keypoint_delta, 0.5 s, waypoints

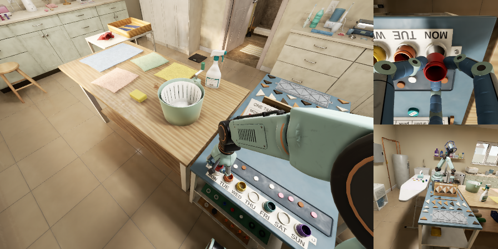R 141 598 260, 0 100 0, -36 0 93, 28, tips 0 -22 144, 18 11 145, -20 12 145. Base. Camera 665, 0 77 64, 100 0 0

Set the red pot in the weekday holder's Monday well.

R499518500494500513505500485t500523488i471483479m530483480 B500500500
